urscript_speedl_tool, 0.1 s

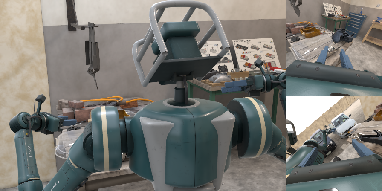R 305 282 1145, -99 13 10, 14 38 91, 110. L -298 411 1171, 58 25 78, 79 7 -61, 39. Base. Camera 694, 0 26 97, 100 2 0

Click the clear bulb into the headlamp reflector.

speedl(in_tool([0.000, 0.000, 0.000, 0.00, 0.00, 0.00]), a=5) # right
rq_move(0) # right
speedl(in_tool([-0.187, -0.068, 0.096, -0.10, -0.30, -0.09]), a=5) # left
rq_move(166) # left
set_base([0.000, 0.000, 0.00])
